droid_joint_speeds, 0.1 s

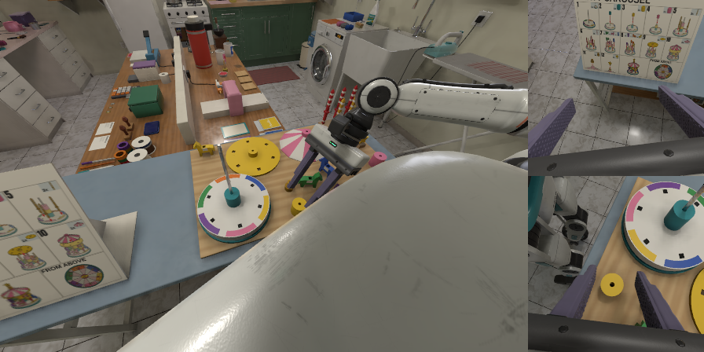R joints 95 104 -101 136 111 -69 -59, 269 -274 108, 4 50 -86, 100 -8 0, 60. L joints 125 116 -53 137 117 -110 26, 233 419 351, 65 0 -76, 0 -100 0, 128. Torso joints 394. Base. Head -37 52. Camera 129 -46 496, 49 -38 -78, -61 -80 0

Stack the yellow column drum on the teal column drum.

[-0.02, 0.02, 0.00, 0.00, -0.01, 0.01, -0.02, 0.53, 0.00, -0.01, 0.02, -0.01, 0.01, -0.01, 0.01, 0.00, -0.002, 0.000, 0.000, 0.00, 0.00, 0.00]
